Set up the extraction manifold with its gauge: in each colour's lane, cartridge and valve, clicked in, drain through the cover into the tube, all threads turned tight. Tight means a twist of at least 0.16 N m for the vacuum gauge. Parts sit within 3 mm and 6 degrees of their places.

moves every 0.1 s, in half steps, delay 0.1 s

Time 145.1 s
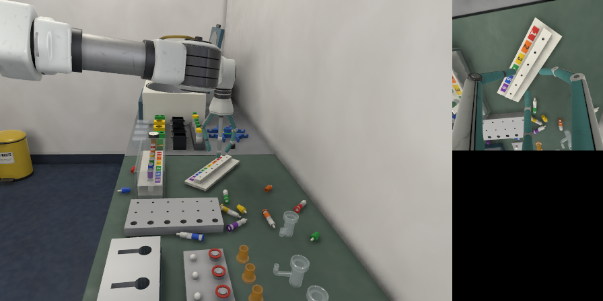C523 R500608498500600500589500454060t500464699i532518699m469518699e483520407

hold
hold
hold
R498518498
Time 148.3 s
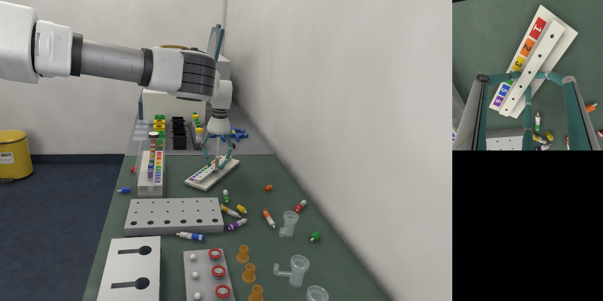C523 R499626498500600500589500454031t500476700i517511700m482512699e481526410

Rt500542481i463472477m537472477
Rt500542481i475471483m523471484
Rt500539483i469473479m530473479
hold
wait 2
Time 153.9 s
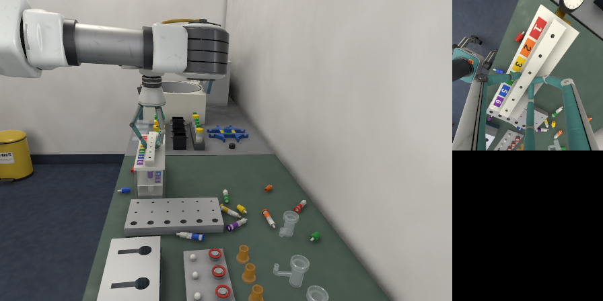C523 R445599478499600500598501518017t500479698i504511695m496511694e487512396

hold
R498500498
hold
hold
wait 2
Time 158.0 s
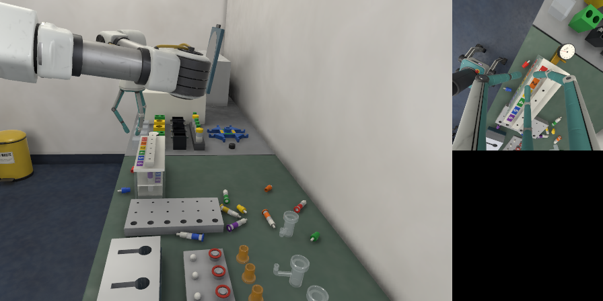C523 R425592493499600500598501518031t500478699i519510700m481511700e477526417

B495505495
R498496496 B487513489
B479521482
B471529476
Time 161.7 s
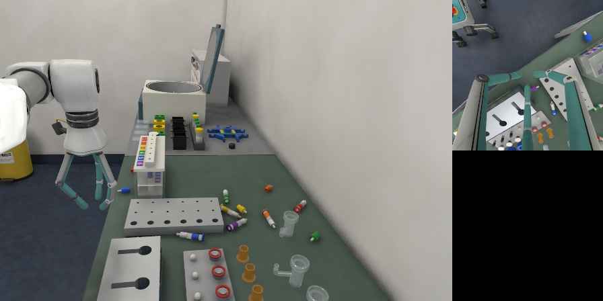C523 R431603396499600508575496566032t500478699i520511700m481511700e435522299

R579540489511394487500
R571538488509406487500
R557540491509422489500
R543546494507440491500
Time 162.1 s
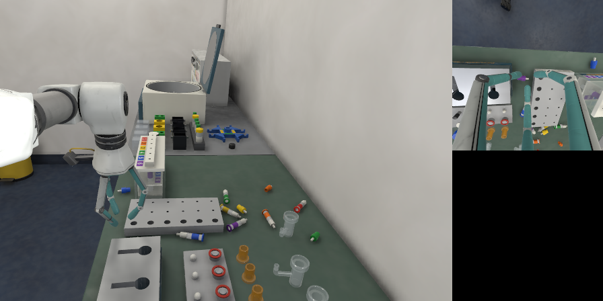C523 R444610395499599513528488595032t500478699i520511700m481511700e435521295

R524550496505462494500
R510546497
R500530498500494498500
hold
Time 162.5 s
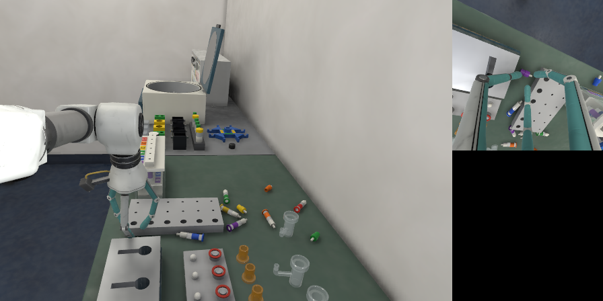C523 R452619395498599516493484598030t500480699i520511700m481511700e435523296

Rt500494502
Rt500493502
R497504494t500492502
Rt500491503
Rt500490503
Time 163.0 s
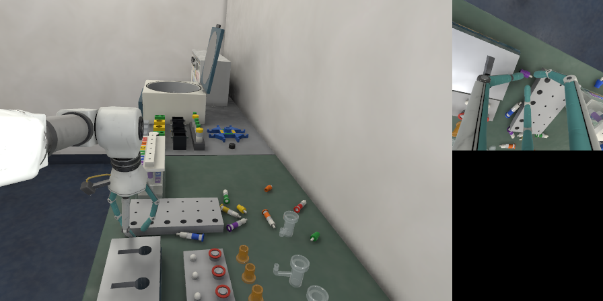C523 R452621395499599516492484598029t500483698i520511700m481511700e435524296

Rt500489503
Rt500489502
Rt500488502
Rt500487502
R499506492
R499510490t500487503
R499516488t500486503
R499520486
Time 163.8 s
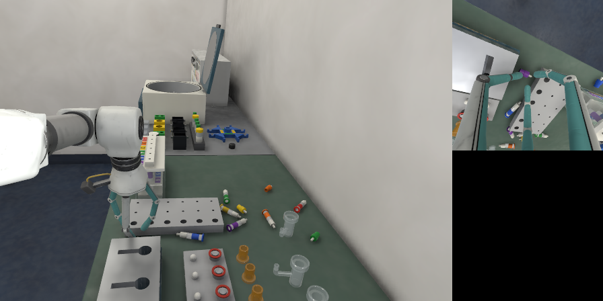C523 R452620396499599516492484598030t500480699i520511700m481511700e435524297

R498498498500500500500t500485503
Rt500484503
Rt500484503
Rt500487502
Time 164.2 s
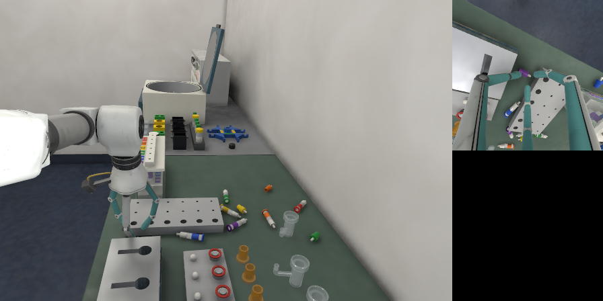C523 R452620397499599515492485599033t500476700i520511700m481511700e435525297

hold
Rt500489502
R501500488
R502504482
R504510474t500490502
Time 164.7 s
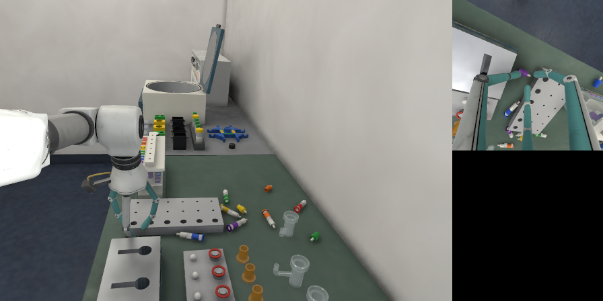C523 R452620397499599516492484598033t500476700i520511700m481511700e435525297

Rt500490501
R502510478
Rt500485502
Rt500483503
Rt500481504
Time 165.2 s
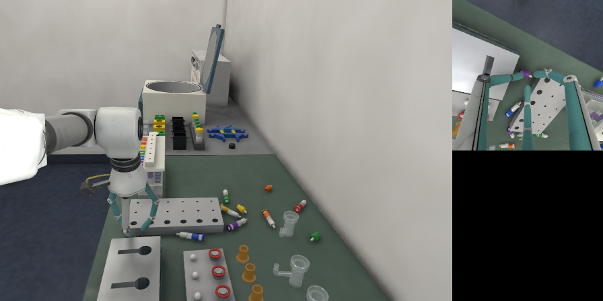C523 R452621395499599516492484598029t500483698i520511700m481511700e435524296

Rt500480504
Rt500479504
hold
Rt500478504
hold
Rt500477504
R504508482498500500500t500479504i499499500m501500500
R503506488488500499500t500479503
R501502494476502498500t500479503
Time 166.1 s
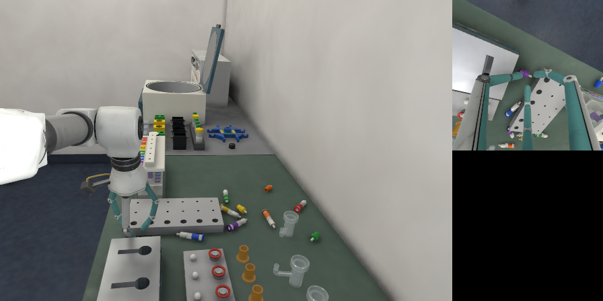C523 R452620396499599516492484598030t500481699i519511700m481511700e435524296

R500496500464502499500i499500500
R500492504458502498500
R500494504452502496500
R498498502446502495500t500487502
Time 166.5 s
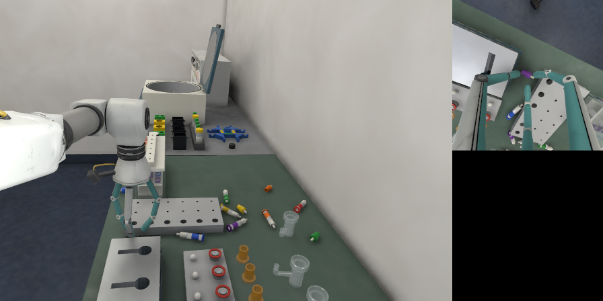C523 R452621396500600495492505600034t500473701i518511699m482511700e433531308

R498502502444500495500t500490502
R496500502444500495500t500492501
R496498500452500494500t500494501
R496496498462502495500t500496501
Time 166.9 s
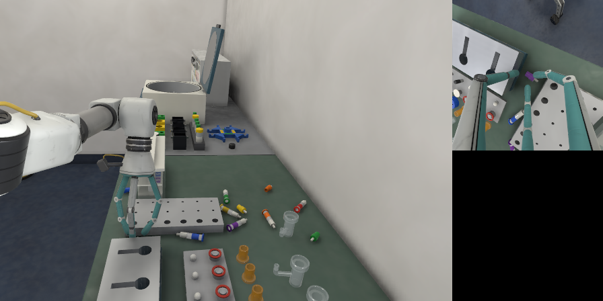C523 R452622395501593464493536593035t500471701i518511699m482511700e424539331

R496494496476500496500t500498500
Rt500499500
R497494494496500498500t500501500
Rt500502500
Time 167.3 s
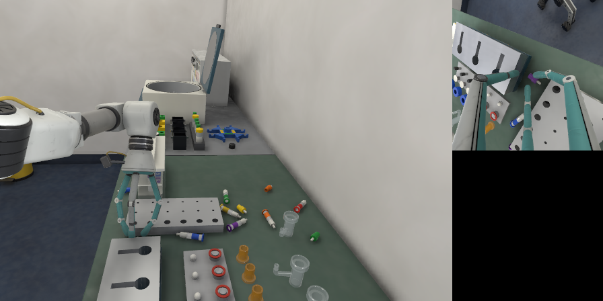C523 R452621395503587452493548587034t500472701i518511699m482511700e417541344

Rt500503499
Rt500503499
Rt500505499
hold
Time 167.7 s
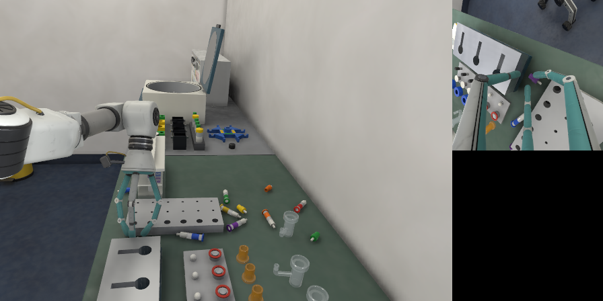C523 R452621394503587451494549587032t500475700i518511699m482511700e417541344

hold
Rt500501500
hold
hold
R496494498
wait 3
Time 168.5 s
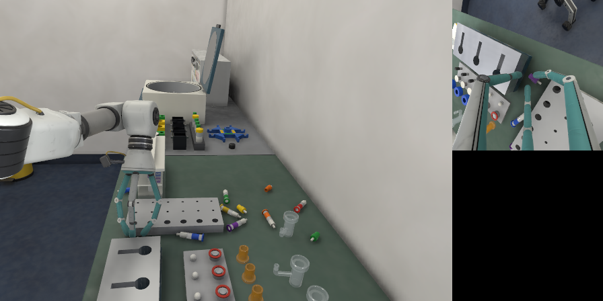C523 R452621395503587451494549587030t500479700i518511699m482511700e417541344

R496498498
R496502498
R496506498
R496510496
R496512496
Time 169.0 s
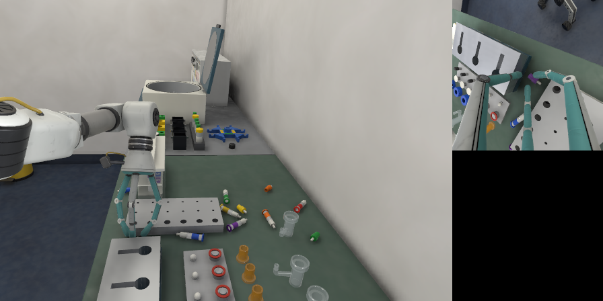C523 R452622395503587451494549587030t500479700i518511699m482511700e416541344

R496512496
R496512496
R496510498
R496510498
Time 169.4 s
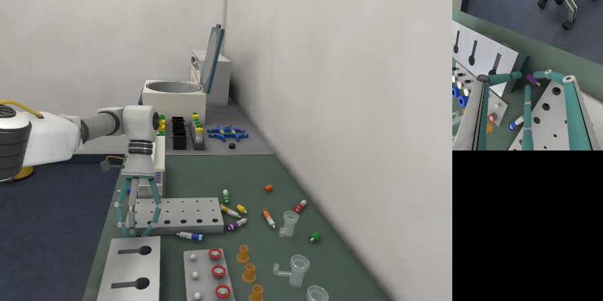C523 R452624394503587451494549587030t500479700i518511699m482511700e416542345

R496510498
R498510496
R498510496
R496510496
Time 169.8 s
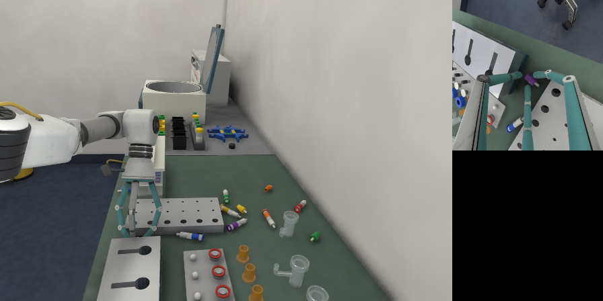C523 R452627394503587451494549587030t500479700i518511699m482511700e415543345

R496510498
hold
hold
hold
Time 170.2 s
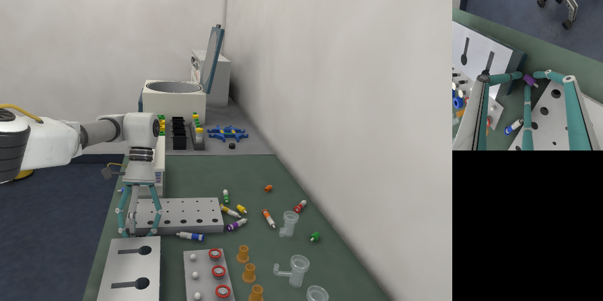C523 R452629394503587451494549587030t500479700i518511699m482510700e414544346

hold
Rt500504500i498498500m503499500
Rt500506500i496497500m505497500
Ri496497500
Rt500503499i497498499m504498499
Rt500507498i491495497m509495497
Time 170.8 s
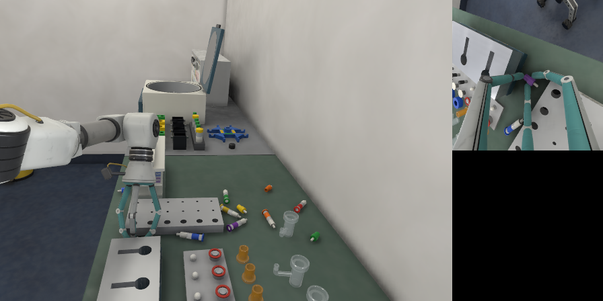C523 R452629394503587451494549587021t500484700i515508700m486508700e414544346

Rt500511496i486493495m514492495
Ri486493495m514493495
Rt500504498i489496496m511497496
Rt500501500i492498498m508500498
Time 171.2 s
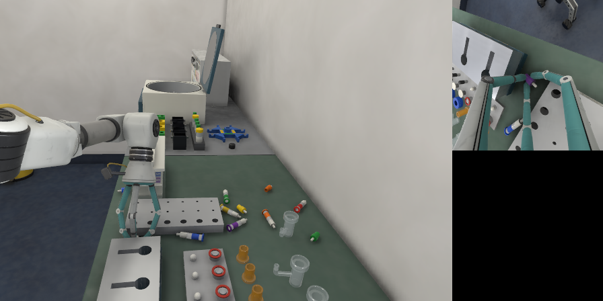C523 R452629394503587451494549587013t500490698i514506699m488505699e414544346

Rt500498501i493499498m506501498
Rm507502498
Ri494499498m506502498
Rt500499500i494500498
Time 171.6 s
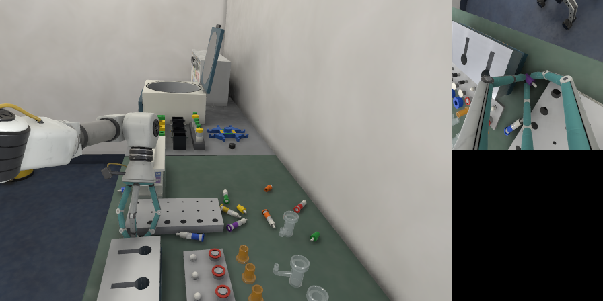C523 R452629394503587451494549587014t500489698i514507699m488505699e414544346

Ri492499497m507501498
Rt500502499i488497496m509499497
Rt500506498i484494494m514496495
Rt500509497i480492492m519494493
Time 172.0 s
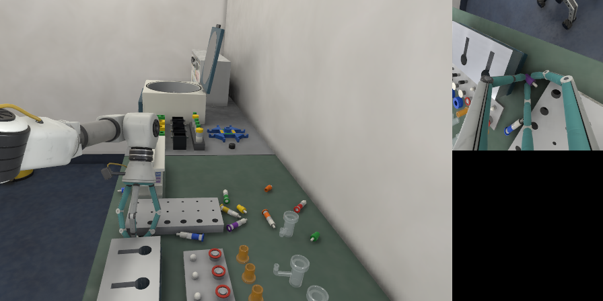C523 R452629394503587451494549587015t500488698i514507699m488506699e414544346

Ri479492492m519494493
R498494498m519494493
R498478498i480492493m519495493
R496460498502498500500t500506498i482494493
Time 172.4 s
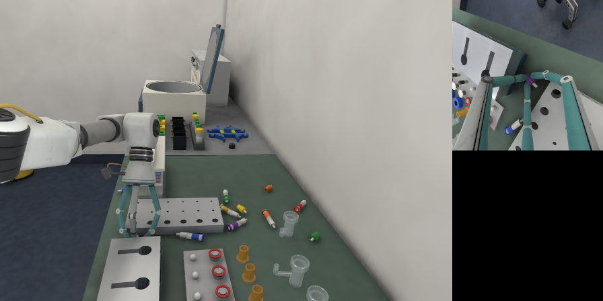C523 R453629394503587451494549587012t500491697i513507698m488506698e414544346

R496448502502492500500t500503499i483495494m517497494
R495448506504484500500t500501500i484496495m516498495e517476488
R494462518506468503500t500500501m515499496
R491480527508454505500i485496495
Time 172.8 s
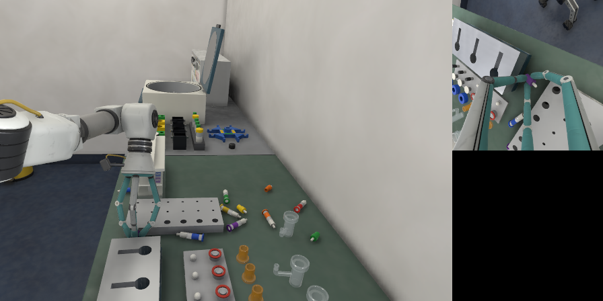C523 R453622395505588453490548587012t500492697i514507699m488506698e417541343

R491492537510438505500t500499500i486497495m513499496
R490494543510428503500t500497501i488499497m510500497
R490496547508422501500t500496501i491500498m507500498
R490496547504420498500i492500498
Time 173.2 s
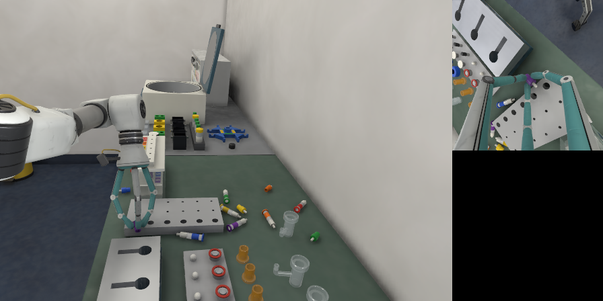C523 R453620402517590461461543581013t500490698i514507699m488507699e419540340

R490498547500418496500t500501499i494497498m505497498
R492498545499420494500t500505498i491495497m508495497
R492498541497428492500t500507498i488493496m512494496
R493498537495438491500t500508497i485493494m515494494e502494498
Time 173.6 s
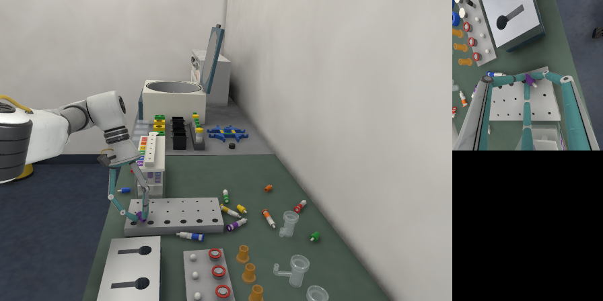C523 R452620411535590475427543554014t500489697i514507699m487505699e421539338

R493502530495452491500t500505499m515495495
R494504520497466494500t500502499i488496496m511497496
R495502510t500501500i490497497m510499497
R496500502500492498500t500500501i491498498m508500498
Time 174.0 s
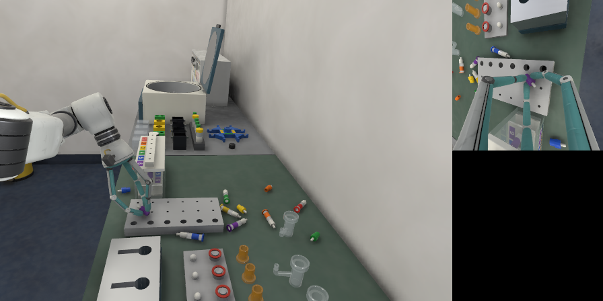C523 R452620418545588485416548527012t500491697i513506699m488504698e421539338

hold
Rt500499500i492499498m507500498
Rt500498500i494500498m505501499
Rt500497500i495501498m504502499
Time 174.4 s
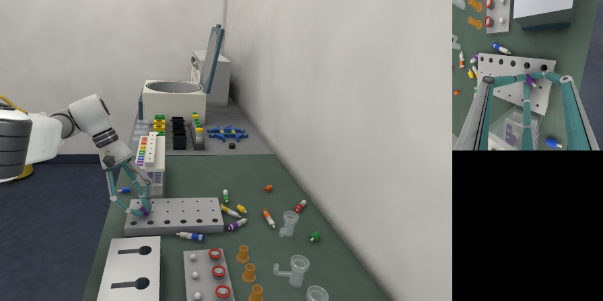C523 R452621419547587487416549524013t500490698i514506699m488505699e421539338

Ri497500499m502501500
Rt500501500i494498498m505499498
Rt500506498i489494496m511495496
Rt500511496i482491493m517491493
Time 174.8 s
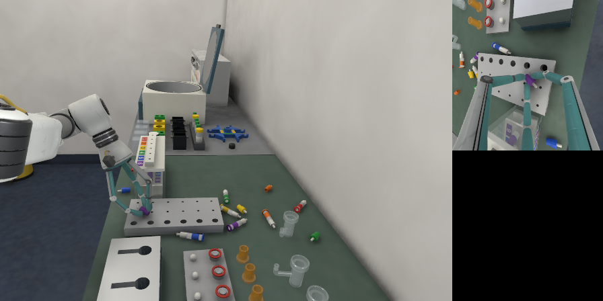C523 R452621419547587487416548524016t500488698i514507699m487506699e421539338

Rt500508497i483492494m516493494
Rt500505499i485494495m515496495
Rt500503499i488496496m512498496
R498500498t500501500i489496497m511499497
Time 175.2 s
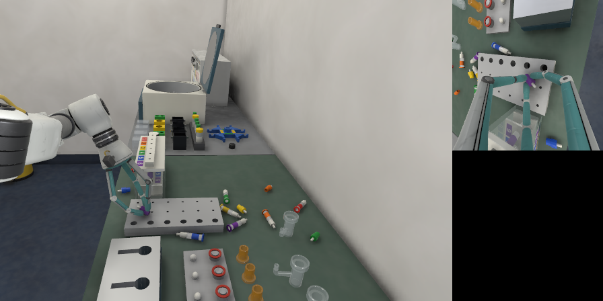C523 R452621419547587487416548524011t500492697i513506698m488504698e421539338

R498504498i491497497m509499498
R498506498t500501500i496499499m504499499
Rt500501500i499500500m500499500
Rt500499500i501500500m499500500
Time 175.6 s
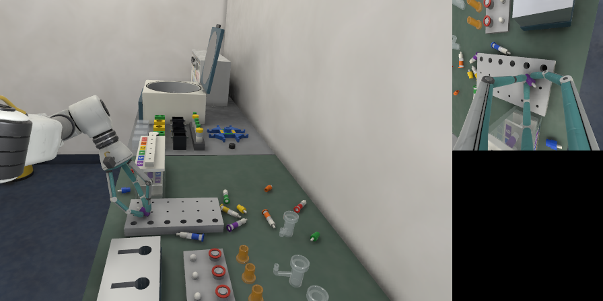C523 R452622419547587487416548524012t500491697i514506699m487504699e421539338

Rt500498500i501501500m499501500
Rt500497500i502501500m498501500
Rt500496500i503502500m497502500
Rt500492501i504503500m496504500
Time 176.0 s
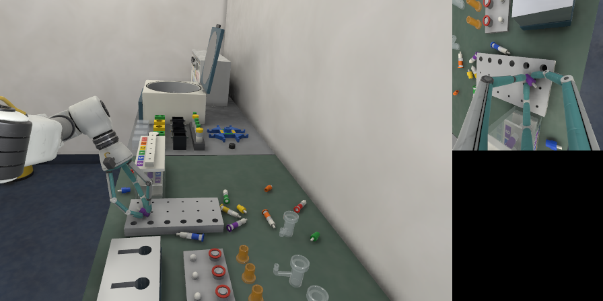C523 R452622419547587487416548524017t500489697i516507699m485505699e421539338

Rt500492501i502503500m496505500
Rt500493501i501502500
Rt500496501
Rm500501501
